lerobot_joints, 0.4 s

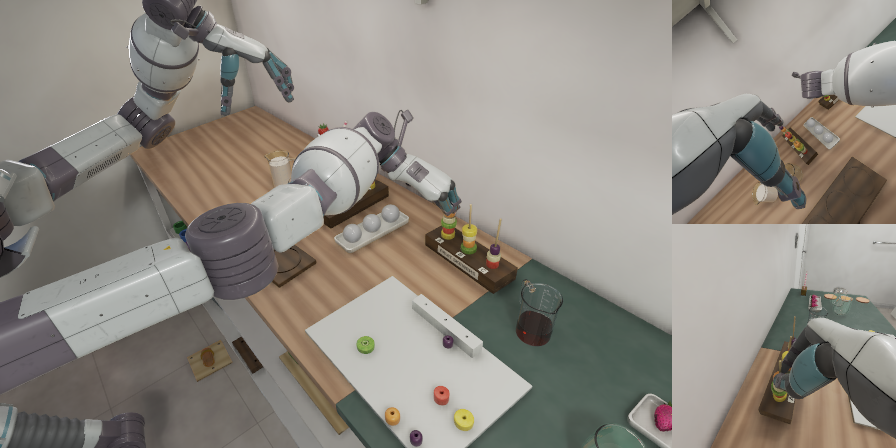R joints 124 -3 -98 42 -129 86 -47, 1047 52 133, 47 11 -88, 25 -97 1, 0, tips 26 47 152, 25 70 154, 9 55 82. L joints 113 50 -38 112 68 -112 45, 687 274 399, 0 0 -100, -100 0 0, 119, tips 21 14 152, 30 -130 154, 6 -130 154. Torso joints 364. Base. Camera 584 -700 756, 19 78 -60, 94 -32 -11
{"right_j1.pos": 124.1, "right_j2.pos": -3.0, "right_j3.pos": -97.5, "right_j4.pos": 42.2, "right_j5.pos": -128.9, "right_j6.pos": 86.2, "right_j7.pos": -46.6, "right_grip.pos": 0, "right_thumb_x.pos": 26.3, "right_thumb_y.pos": 46.6, "right_thumb_z.pos": 152.3, "right_index_x.pos": 24.5, "right_index_y.pos": 70.3, "right_index_z.pos": 153.6, "right_middle_x.pos": 8.9, "right_middle_y.pos": 55.0, "right_middle_z.pos": 81.6, "left_j1.pos": 113.4, "left_j2.pos": 49.7, "left_j3.pos": -37.6, "left_j4.pos": 111.8, "left_j5.pos": 67.9, "left_j6.pos": -112.2, "left_j7.pos": 44.6, "left_grip.pos": 100, "left_thumb_x.pos": 21.5, "left_thumb_y.pos": 13.7, "left_thumb_z.pos": 151.9, "left_index_x.pos": 29.9, "left_index_y.pos": -129.6, "left_index_z.pos": 153.6, "left_middle_x.pos": 5.8, "left_middle_y.pos": -130.1, "left_middle_z.pos": 154.5, "t1.pos": 364.1, "forward.pos": 0.0, "left.pos": 0.0, "turn_left.pos": 0.0}

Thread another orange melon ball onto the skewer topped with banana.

{"right_j1.pos": 125.9, "right_j2.pos": -2.8, "right_j3.pos": -96.8, "right_j4.pos": 42.5, "right_j5.pos": -127.6, "right_j6.pos": 87.8, "right_j7.pos": -48.1, "right_grip.pos": 15, "right_thumb_x.pos": 20.4, "right_thumb_y.pos": 30.9, "right_thumb_z.pos": 153.4, "right_index_x.pos": 22.5, "right_index_y.pos": 83.5, "right_index_z.pos": 154.6, "right_middle_x.pos": 9.0, "right_middle_y.pos": 54.5, "right_middle_z.pos": 92.0, "left_j1.pos": 113.4, "left_j2.pos": 49.7, "left_j3.pos": -37.6, "left_j4.pos": 111.9, "left_j5.pos": 68.0, "left_j6.pos": -112.2, "left_j7.pos": 44.6, "left_grip.pos": 100, "left_thumb_x.pos": 21.5, "left_thumb_y.pos": 13.7, "left_thumb_z.pos": 151.9, "left_index_x.pos": 29.9, "left_index_y.pos": -129.6, "left_index_z.pos": 153.6, "left_middle_x.pos": 5.8, "left_middle_y.pos": -130.1, "left_middle_z.pos": 154.5, "t1.pos": 364.3, "forward.pos": 0.2, "left.pos": 0.0, "turn_left.pos": 0.0}
